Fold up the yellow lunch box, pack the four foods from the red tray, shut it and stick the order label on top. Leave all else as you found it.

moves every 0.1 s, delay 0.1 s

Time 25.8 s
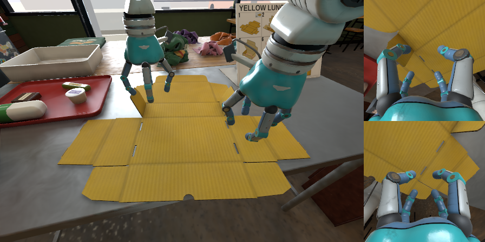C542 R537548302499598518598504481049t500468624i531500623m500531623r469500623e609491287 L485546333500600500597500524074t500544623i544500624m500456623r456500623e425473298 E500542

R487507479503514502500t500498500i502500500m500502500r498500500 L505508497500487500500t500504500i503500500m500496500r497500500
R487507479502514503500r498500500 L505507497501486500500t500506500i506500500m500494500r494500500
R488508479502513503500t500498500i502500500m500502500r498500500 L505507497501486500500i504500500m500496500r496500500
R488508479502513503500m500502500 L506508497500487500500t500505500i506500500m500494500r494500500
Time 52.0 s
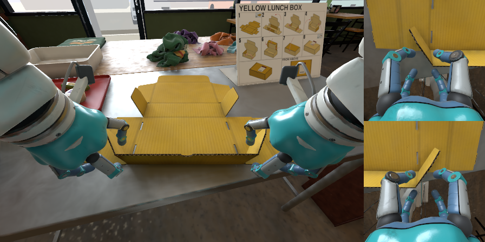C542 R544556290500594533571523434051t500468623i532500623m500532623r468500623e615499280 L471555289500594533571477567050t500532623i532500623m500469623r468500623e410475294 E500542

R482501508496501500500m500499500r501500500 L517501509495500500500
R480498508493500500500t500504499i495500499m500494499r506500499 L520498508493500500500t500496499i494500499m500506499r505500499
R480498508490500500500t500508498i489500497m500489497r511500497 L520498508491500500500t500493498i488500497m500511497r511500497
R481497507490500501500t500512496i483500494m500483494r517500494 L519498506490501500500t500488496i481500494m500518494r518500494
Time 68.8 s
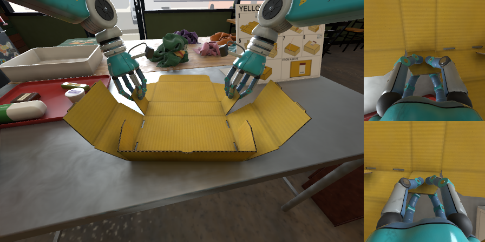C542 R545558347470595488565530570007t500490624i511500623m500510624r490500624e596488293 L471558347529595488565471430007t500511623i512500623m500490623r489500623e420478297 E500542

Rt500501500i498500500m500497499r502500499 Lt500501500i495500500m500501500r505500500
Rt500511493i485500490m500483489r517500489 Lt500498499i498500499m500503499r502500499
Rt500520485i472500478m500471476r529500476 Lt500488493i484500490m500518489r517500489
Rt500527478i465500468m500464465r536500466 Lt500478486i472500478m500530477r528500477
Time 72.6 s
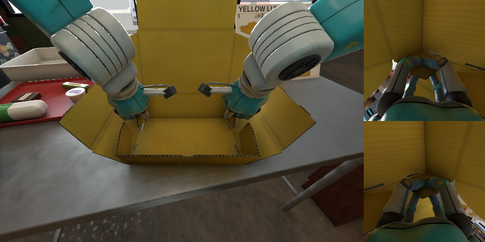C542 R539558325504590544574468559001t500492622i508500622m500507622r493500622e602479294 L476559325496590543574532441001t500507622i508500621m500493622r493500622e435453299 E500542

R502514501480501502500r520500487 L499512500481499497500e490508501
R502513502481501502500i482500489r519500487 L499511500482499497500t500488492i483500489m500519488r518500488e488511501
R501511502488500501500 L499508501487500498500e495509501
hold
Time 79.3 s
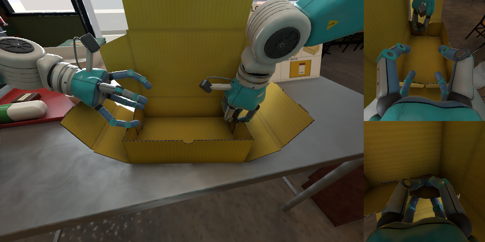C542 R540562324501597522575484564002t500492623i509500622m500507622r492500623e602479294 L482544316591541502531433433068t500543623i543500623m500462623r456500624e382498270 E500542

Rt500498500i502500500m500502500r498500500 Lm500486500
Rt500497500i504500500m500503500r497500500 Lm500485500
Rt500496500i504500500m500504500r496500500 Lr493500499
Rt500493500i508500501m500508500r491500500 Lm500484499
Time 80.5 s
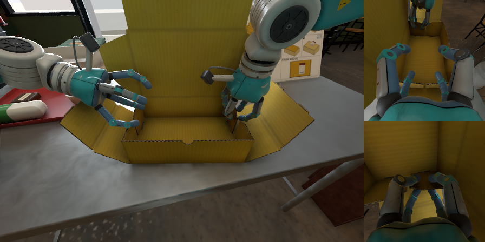C542 R540553324501598521575485564029t500479623i521500623m500521623r479500623e604474294 L482544316591541502531433432071t500543623i543500623m500459623r456500623e382498270 E500542

R506467497502499502500t500497500i504500500m500504500r496500500 Lm500479498
R513469495505497504500t500497500i504500500m500504500r496500500e525478489 Lm500478498
R521471492509495506500t500496500i505500500m500505500r495500500
R528472489512493509500i503500500 Lm500477497
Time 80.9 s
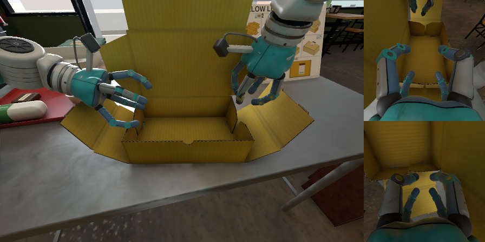C542 R545540322494596529573484566036t500475624i525500623m500525623r475500623e614465289 L482545316591541501531433433071t500543623i543500623m500459624r456500623e382498270 E500542

R532476487513492510500t500495500i505500500m500505500r495500500 Lm500477497
R535480489512492511500i503500500m500503500r497500500
R538488493508492512500t500495500i505500500m500505500r495500500 Lm500477497r494500500
R541495497505492513500m500503500r497500500 Lm500477497
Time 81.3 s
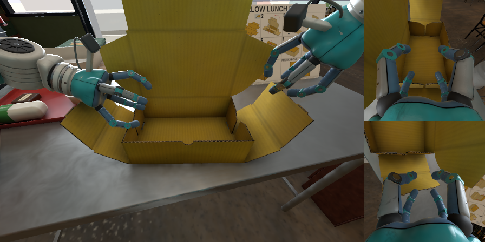C542 R560531318475587543568484572046t500470624i529500623m500529623r471500623e636460269 L482545316591541501531433432072t500543623i543500623m500458623r456500623e382498270 E500542

R544501500502492514500t500495500i505500500m500505500r495500500 Lm500476497
R542503502501493514500e519484459
R526501504501497509500e508489478
R508499503501499503500e502497493
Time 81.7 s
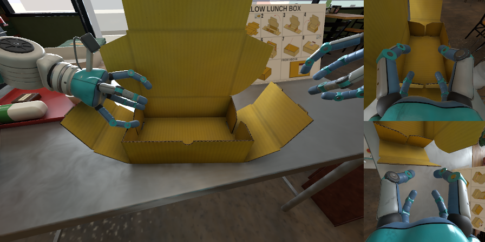C542 R576531318456579542563494578055t500466624i534500623m500534623r466500623e646454252 L482544316591541502531433432073t500543623i543500623m500457624r456500623e382497270 E500542

Re500499500 Lm500476496
hold
hold
hold
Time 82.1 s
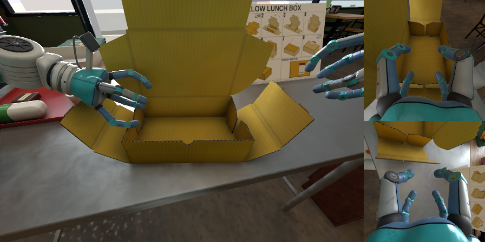C542 R576531318455579542562494578055t500465624i534500623m500534623r466500623e646454252 L482544316591541501531433432073t500543623i543500623m500457623r456500623e382497270 E500542

hold
R499500502 Lr495500500
R499500503
Lr495500501
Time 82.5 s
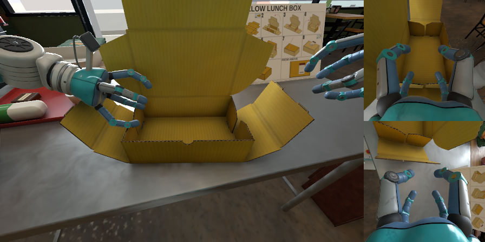C542 R576532318456579542562494578055t500465624i534500623m500534623r466500623e645454253 L482544316591541501531433432073t500543623i543500623m500457623r456500623e382497270 E500542

hold
hold
R498517501500499501500
R496534501500498503500
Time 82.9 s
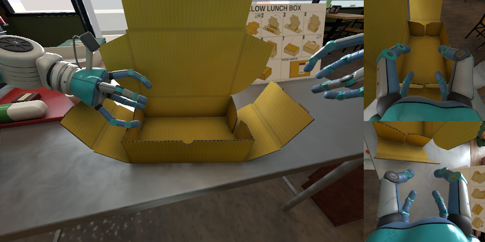C542 R576534318455579542562494578055t500465624i534500623m500534623r466500623e645456254 L482544316591541502531433432074t500543623i543500623m500456623r456500624e382497270 E500542

R495540501499498504500 Lr496500499
R494536502499498503500
R489524501500499502500
R484513501
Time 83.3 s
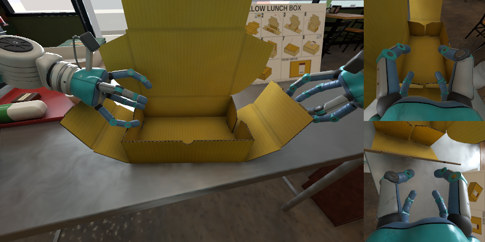C542 R573549318450577540560498580055t500465624i534500623m500534623r466500623e643466259 L482544316591541502531433432073t500543623i543500623m500457623r456500623e382497270 E500542

R483502501500500501500
R483494501500500500500
R483489500
R482488500500501498500 Lm500477497
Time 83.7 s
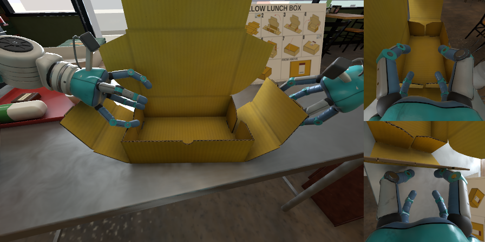C542 R565548318450577540560497580055t500465624i534500623m500534623r466500623e642470261 L482544316591541502531433432073t500543623i543500623m500457623r456500623e382497270 E500542

R481488500500501497500
R479488500500501497500
R477489500500502497500e490503515 Lr496500499
R475490500500502497500
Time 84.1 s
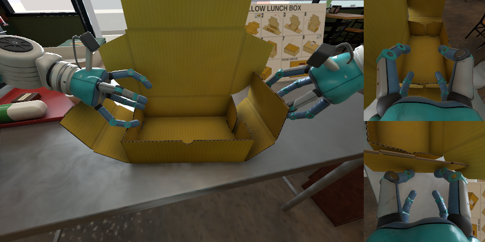C542 R557543318454579541562495578055t500466623i534500623m500534623r466500623e639471266 L482544316591541502531433432073t500543623i543500623m500457623r456500623e382497270 E500542

R473493500500501497500
R472497500500502496500t500499500
R472503500500503494500
R475509500500504492500
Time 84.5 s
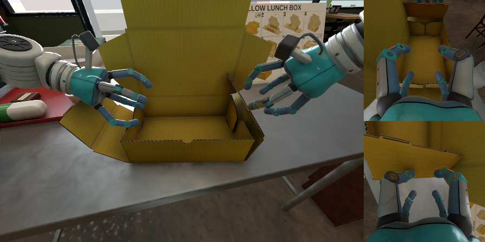C542 R545542318461581543564491576054t500467623i534500623m500534623r466500623e631476275 L482544316591541502531434432074t500543623i543500623m500456624r457500623e382497270 E500542

R482515500500506488500t500498500 Lr496500501
R488519499500508485500t500498500r501500500
R492523498500508485500
R494526498500507487500t500500501i497500500m500497500r503500500 Lr496500500
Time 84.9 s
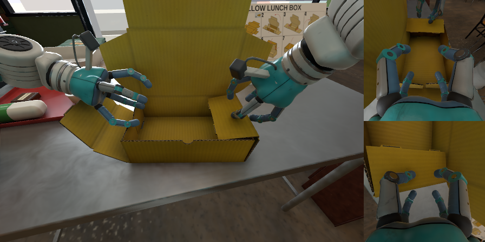C542 R540549317481587546568478569053t500468622i534500623m500534623r466500623e619484284 L483544316591541502531434432074t500543623i543500623m500456624r456500623e382497270 E500542

R496526498500505490500t500503500i493500498m500493498r506500499 Lm500478497
R499523498500504492500t500510498i484500495m500484495r515500496
R502517498500503494500t500519493i472500488m500472488r527500489
R502510499t500527487i464500479m500465479r536500479
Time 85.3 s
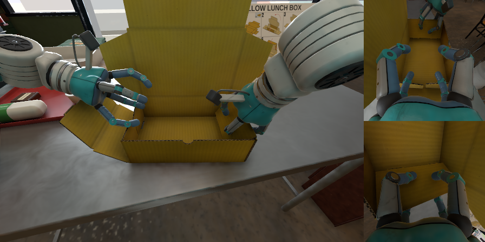C542 R539558316494588547570470565036t500474621i520500619m500523620r477500620e611490287 L482544316591541502531434432074t500543623i543500623m500456624r456500623e382497270 E500542

R502507499500501498500t500523489i473500484m500470483r529500483
R502507498499501498500t500519490i477500486m500473484 Lr497500500
R501506497499500498500t500515492m500476486r524500486
R501506497r522500486
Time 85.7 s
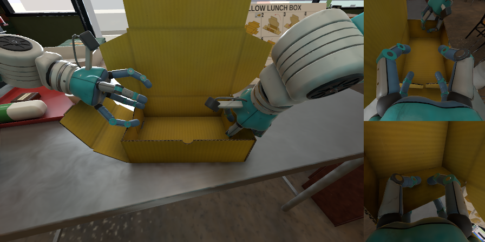C542 R540560316498588548570467563021t500482619i517500618m500516618r484500618e610491287 L482544316591541502531434432074t500543623i543500623m500456624r456500623e382497270 E500542

R501506497
R502506496 Lm500479497
R503507495498500499500
R503507495
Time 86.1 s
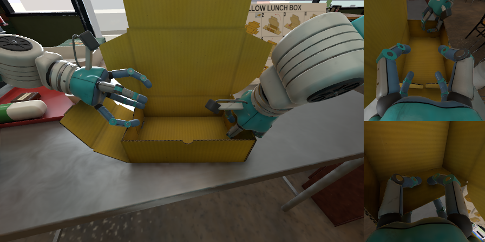C542 R540560315499588548570466563018t500483618i516500618m500514618r486500617e610492287 L482544316591541502531434432074t500543623i543500623m500456624r456500623e382497270 E500542

R503506495
R503506495
Lr498500500
R503506496
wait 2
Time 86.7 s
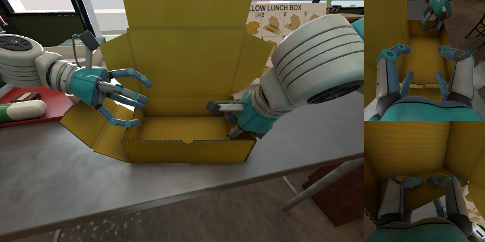C542 R540560315499588548570466563016t500484618i516500618m500513617r487500617e610492287 L483544316591541502531434432074t500543623i543500623m500456624r456500623e382497270 E500542

hold
L497502500t500498500i497500500m500497500r502500500
L497494500t500494499i491500499m500507499r509500499
Rr518500489 L498487500t500489498i484500497m500516497r516500497
L502482500499500501500t500489498i485500497m500518497r516500497e497483505
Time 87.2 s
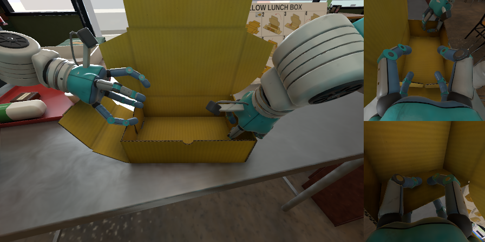C542 R541560314499588548570466563015t500484618i516500618m500513617r487500616e610492286 L482541315591541501531432433064t500538622i536500622m500461623r463500623e381495269 E500542

L507485501501499505500t500486497i482500495m500520495r518500495
L511490502502499510500t500500502i502500502m500499502r499500502
L514495502502499513500t500501502i502500502m500498502r498500502
L516496503502499515500t500502502i506500503m500494503r494500503
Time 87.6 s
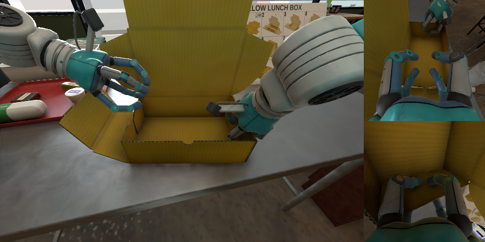C542 R541560314499588548570466563015t500485618i516500618m500513617r488500616e610492286 L486537316585553503541439432047t500531622i528500622m500471622r471500622e384482277 E500542

L517497503502499516500t500498500i497500500m500503500r503500500
R502505497499500500500 L516497504503499516500t500498500i499500501m500502501r502500501
L517497503503499515500t500498500i497500500m500503500r503500500e547443527
L517498502502498515500t500494499i492500498m500509498r508500498e557441523
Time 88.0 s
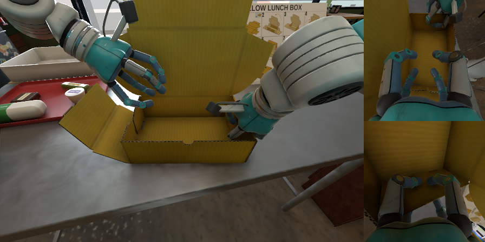C542 R541561314499588548570466563015t500485618i516500618m500512617r487500616e610492286 L493537318570571507554453431044t500530623i528500623m500472623r472500623e399460290 E500542

L516498503502498516500t500496500i498500500m500503500r502500500e563445516
L516497504503499516500t500496501i497500501m500504501r503500501e565451508
L516497504503499516500t500497501r501500502e567459502
L516498504503498516500t500496501i497500501m500504501r503500501e563468497
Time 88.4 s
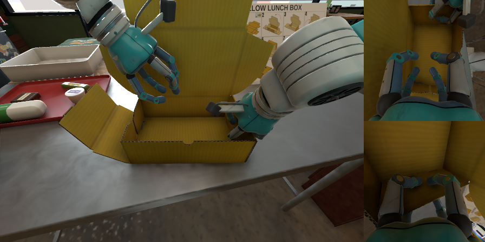C542 R541561314499588548570466563015t500485618i516500618m500512617r488500616e610492286 L500537320549586512566472431034t500524623i524500623m500477623r476500623e426438294 E500542

L517498503503498515500t500497500i498500500m500502500e556478494
L519499503502499514500t500495499i494500498m500507498r507500498e548488493
L522500503501500512500t500496500i497500500m500504500r504500500
L523501503500500509500t500497499i496500499m500505499r504500499
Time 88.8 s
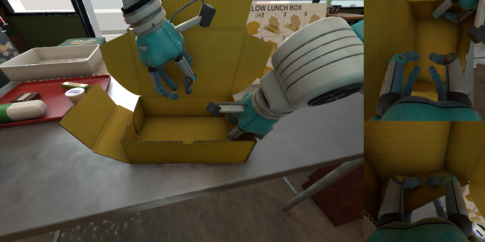C542 R541560315499588548570466563014t500485618i516500618m500512617r488500616e610492287 L507538322533593515571486431025t500520623i520500622m500482623r481500623e447433292 E500542

L526501504500500506500t500493497i491500497m500509496r509500496
L528502504499500504500t500495500i496500500m500505500r504500500
L529503503499500503500t500497501r503500501
L528503503499500503500t500499502i499500502
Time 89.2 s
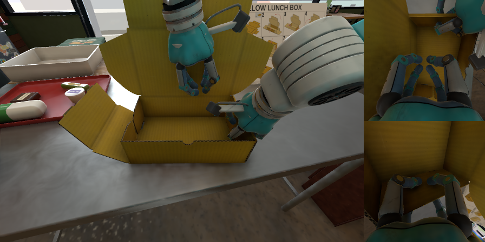C542 R541560314499588548570466563014t500485618i516500618m500512617r488500616e610492286 L520539323525596513572491431014t500515623i515500622m500487623r486500623e457439292 E500542

L529503503499501503500t500497501i498500501m500503501r503500501
L527502503499501502500t500495500i496500500r504500500
L516501502499500501500i495500500m500503500r505500500e506518503
L505500501t500497498i496500498m500505498r505500498e492515506
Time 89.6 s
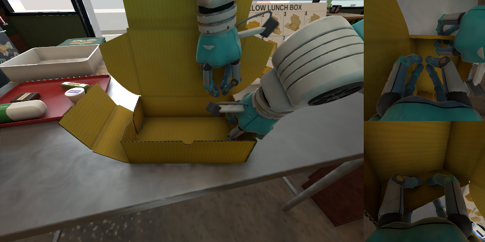C542 R541561314499588548570466563014t500485618i516500618m500512617r488500616e610492286 L529540324523597511572491431008t500511623i512500623m500489623r489500623e463447293 E500542

Lt500493496i490500495m500511494r510500494e486515508
L500499500501500500500t500499499i499500499m500502499r502500499e485517508
Lt500497499i495500498m500505498r505500498e484521508
Lt500499500i498500499m500502499r502500499e485523507
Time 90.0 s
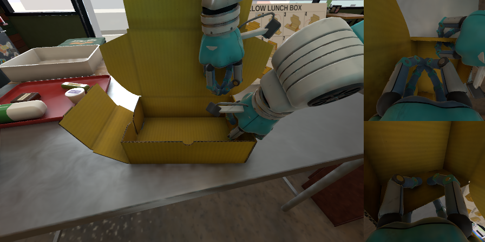C542 R541561314499588548570466563014t500485618i516500618m500512617r488500616e610492286 L529541324523597512572492431002t500508622i509500621m500492622r492500622e456455296 E500542

L504500501t500498501i499500501m500503501r502500501e493521504
L515502502499500502500t500498501i499500502r502500501e513518498
Re500500500 L524505502499500503500t500497501r503500501e528517493
L525510501500500504500t500495500i496500501m500505500r505500500
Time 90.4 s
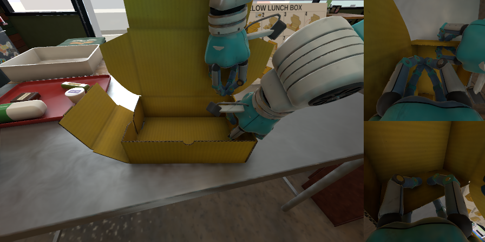C542 R541560314499588548570466563014t500485618i516500618m500512617r488500616e610491287 L534542325520597511572493431002t500508624i509500624m500493624r492500624e460463295 E500542

L518510500500500503500i494500499r506500499
L509507499500500502500t500497498i497500498m500504498r504500498
Lt500493496i492500495m500509495r509500495
Lt500493497i492500496m500510495r509500495
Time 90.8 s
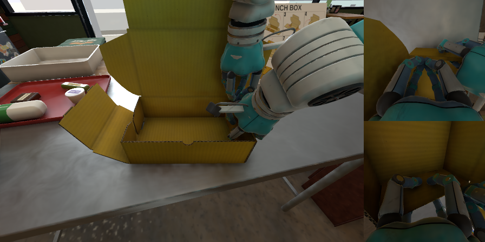C542 R541561314499588548570466563014t500485618i516500618m500512617r488500616e610491287 L539545325517598511572495431000t500506624i508500624m500494624r492500624e468467293 E500542

Lr509500496
Lm500509496
Lt500494497
L500498500i492500496
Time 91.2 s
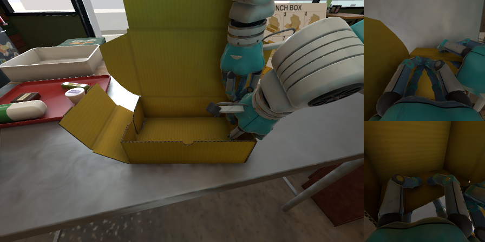C542 R541561314499588548570466563014t500485618i516500618m500512617r488500616e610491287 L539545325517598511572495431000t500506625i508500624m500494625r492500625e468467293 E500542

hold
hold
hold
L500504498
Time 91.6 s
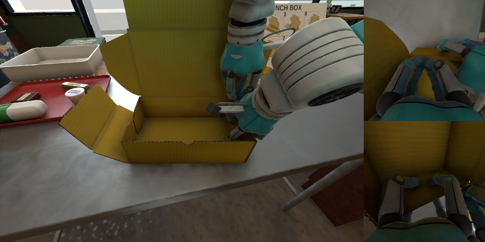C542 R541561314499588548570466563014t500485618i516500618m500512617r488500616e610491287 L539545326517598511572495431000t500506624i508500624m500494625r492500625e468467293 E500542

L500509497m500508495
L500510498500501500500t500495496
L500508499i493500496r508500495
R501504497t500510494m500484489r515500491 Lt500491494i486500492m500515491r515500491
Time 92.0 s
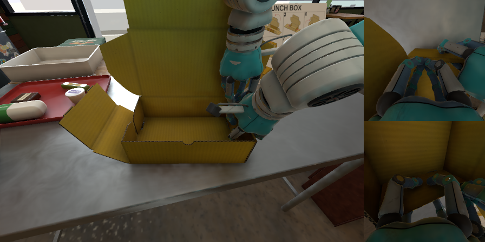C542 R541561315499588548570466563012t500486618i515500618m500511616r489500615e610492287 L539548325518598511572495430000t500505623i508500624m500494624r493500625e468469293 E500542

Lt500487492i480500487m500521486r521500486
Lt500486491i479500485m500522484r522500485
L499506500i480500486m500522485r521500485
Rt500508495i482500489m500487491r512500493 Lt500488492i482500488m500519487r518500487
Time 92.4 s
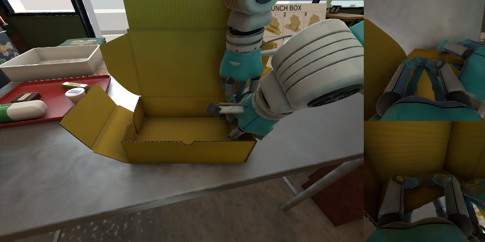C542 R541561315499588548570466563012t500486618i515500618m500511616r489500615e610492287 L539548325518598511571495430000t500505622i507500623m500495624r493500624e468469293 E500542

Rt500502499i490500495m500495497r505500499 L498509500t500491494i486500491m500515490r515500490
R501505497t500498501i495500498m500499500r499500501 L497511500t500493496i489500493m500513492r512500493
Rt500495502i499500500m500504502r495500503 L497514500t500497499i495500498m500506497r506500498
R501505497t500494502i502500501m500507503r493500503 L496515500r507500497
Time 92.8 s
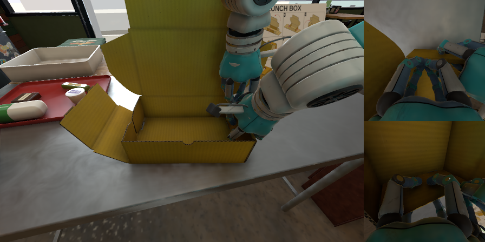C542 R541562314499588548570466563016t500483619i515500618m500512617r488500617e610492287 L539549325518598511572494430000t500505622i507500623m500494624r493500624e468470293 E500542

R502504499t500494502i505500502m500508503r492500504 L496517500i494500498m500507497
R502502501t500501501i499500501m500501502r498500502 L496518500t500496499m500508496
Rt500502501i499500501m500500501r500500502 L496519500
Rt500502501i499500501m500499501r500500501 Lr509500496
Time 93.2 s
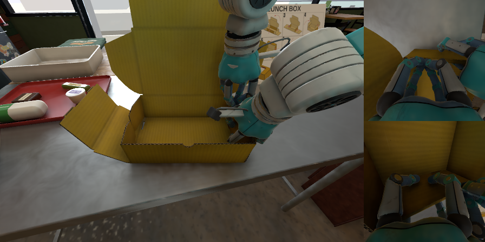C542 R541563314499588547570467564023t500481621i518500620m500517620r482500620e610493287 L539549326519597511572494430000t500505622i507500623m500494624r492500624e467470294 E500542

Rr500500501 Li493500497m500509496
Ri500500501m500501501r499500501
Lt500495500
hold
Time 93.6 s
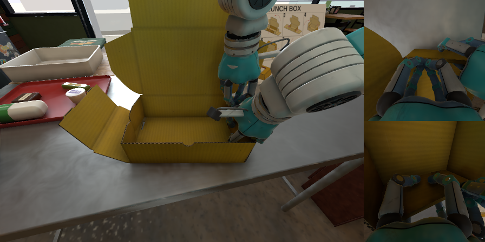C542 R541563314499588547570467564024t500481621i518500621m500518621r482500621e610493287 L539549325519597511572494430000t500504622i507500623m500494625r492500624e467470294 E500542

Ri499500500
Rr501500500 L496518501i492500497
hold
hold
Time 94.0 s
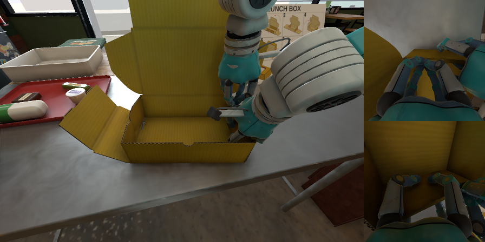C542 R541563314499588547570467564024t500481621i518500621m500518621r482500621e610493287 L539549325519598511571494430000t500503623i508500624m500493625r492500625e467470294 E500542

Rm500499500
R502501503
hold
Rt500501500
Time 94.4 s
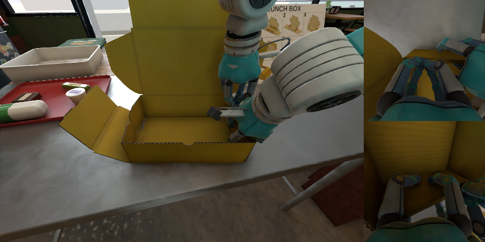C542 R541563314499588547570467564023t500480622i518500621m500517621r482500621e610493287 L539549325519597511571494430000t500503623i508500624m500493625r492500625e467470294 E500542

hold
hold
Ri498500500 L496510501t500497499i493500497m500508496
L496501501t500501500i496500498m500504497r505500497
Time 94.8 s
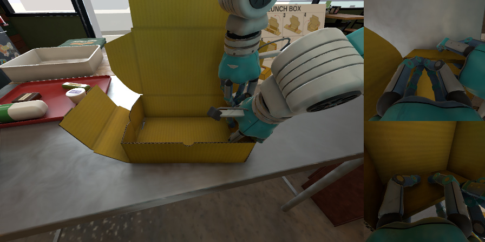C542 R541563314499588547570467564023t500481622i518500621m500517621r482500621e610492287 L539549325519598511571494430000t500504623i508500624m500493625r492500625e467469293 E500542

L496493500t500505500i501500499m500498498r499500498
L494484498t500503499i500500498r500500498
Rt500501500r501500500 L484478494502499500500t500507500i504500499m500494499r496500499
L471477491504499500500t500503500i502500499m500497500r498500499
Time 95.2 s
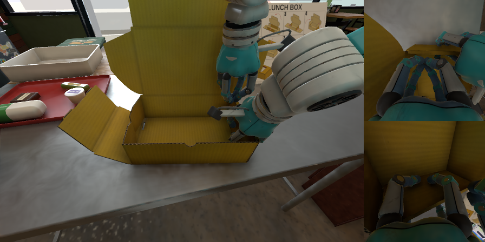C542 R542563314499588547570467564022t500482622i517500622m500517621r483500621e610492286 L533542324517598513572496431006t500510623i510500623m500490623r490500623e462463295 E500542

Rm500499500 L460479489505500500500t500507500i506500500m500493500r494500500
Ri499500500 L454481489506500500500t500503500i504500500m500496500r496500500
Ri499500500 L450485490506500499500t500507500i507500500m500493500r493500500
Rt500501500r501500500 L448490491507501499500t500503500i504500500m500496500r496500500
